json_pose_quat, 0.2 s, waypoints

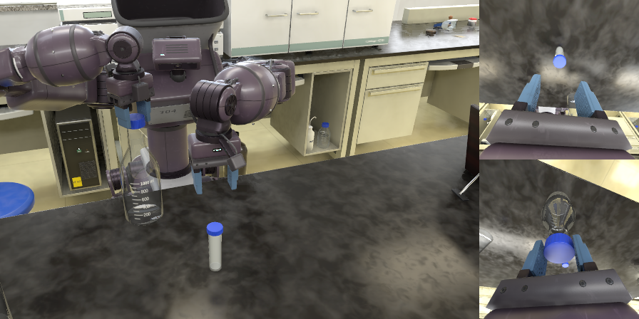R 610 -183 281, 1 1 -100, -47 88 0, 46. L 866 -64 228, 2 0 -100, -9 -100 0, 60. Camera 1565 -282 683, -82 32 -48, 35 94 2
{"right": {"position": [0.610, -0.183, 0.281], "rotation": [0.005, -0.244, 0.970, 0.002], "gripper": 0.046}, "left": {"position": [0.866, -0.064, 0.228], "rotation": [0.002, -0.999, 0.043, -0.010], "gripper": 0.060}}

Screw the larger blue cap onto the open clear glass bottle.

{"right": {"position": [0.611, -0.186, 0.267], "gripper": 0.036}, "left": {"position": [0.867, -0.066, 0.228]}}
